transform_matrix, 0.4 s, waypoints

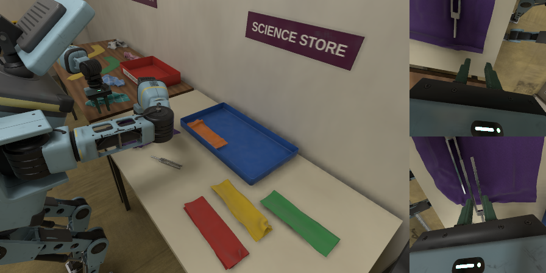R 497 -4 76, -12 4 -99, 99 -1 -12, 22. L 388 224 100, -1 -15 -99, -100 7 0, 32. Base. Camera 105 -842 714, 53 58 -62, 75 -66 2
right matrix: 0.012 0.992 -0.122 0.497 0.999 -0.007 0.040 -0.004 0.039 -0.122 -0.992 0.076; gripper: 0.022
left matrix: -0.064 -0.998 -0.014 0.388 -0.987 0.065 -0.145 0.224 0.146 0.005 -0.989 0.100; gripper: 0.032
base: 0.000 0.000 0.000

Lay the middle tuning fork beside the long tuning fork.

right matrix: 0.008 0.983 -0.186 0.490 1.000 -0.006 0.013 0.068 0.012 -0.186 -0.983 0.066; gripper: 0.018
left matrix: -0.064 -0.998 -0.014 0.388 -0.987 0.065 -0.146 0.225 0.147 0.005 -0.989 0.100
